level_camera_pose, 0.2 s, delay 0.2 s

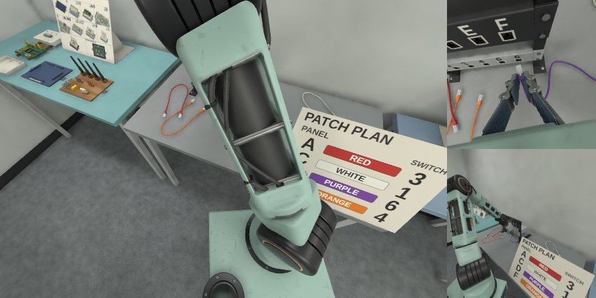R 62 531 592, 15 85 51, 96 -2 -27, 12. Base. Camera 642, 0 85 53, 100 0 0
R516633398515585551596498473012 B500500500

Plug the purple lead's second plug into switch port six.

R516634400516584552596499472001
